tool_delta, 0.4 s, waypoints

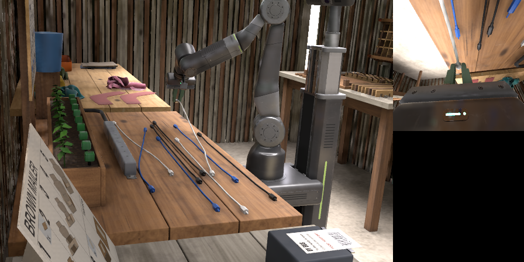R -63 354 1899, -14 84 52, -97 -1 -24, 13. Base. Camera 1275, 1 25 97, 100 -5 0

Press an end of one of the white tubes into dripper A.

R594563382508534516487 B500500500
